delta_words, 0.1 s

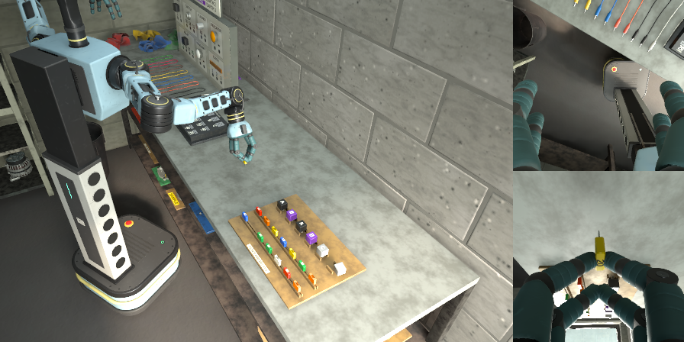R -29 859 1143, 23 89 -40, 87 -1 49, 1, tips 19 -7 130, 19 10 131, -19 4 130, -19 -4 130. L -656 567 1808, 0 100 0, 85 0 -53, 112, tips 19 66 131, 19 -66 131, -19 -66 131, -19 66 131. Base. Camera 1828, 1 63 78, 100 -1 0

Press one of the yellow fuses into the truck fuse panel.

R left 22 down 1 away 70 tipaway 0 close 1t500530479i500456463m500462463r500538463 L right 0 tipaway 0 B500500500
